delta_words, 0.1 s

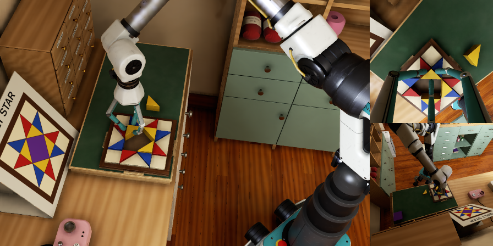R -98 1094 829, 0 100 -1, 99 0 16, 26, tips 0 -20 199, 16 9 199, -17 10 199. Base. Camera 1165, 5 79 61, 100 -6 0

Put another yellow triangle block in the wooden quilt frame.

R right 0 open 5t500499500i503502500m498501500 B500500500
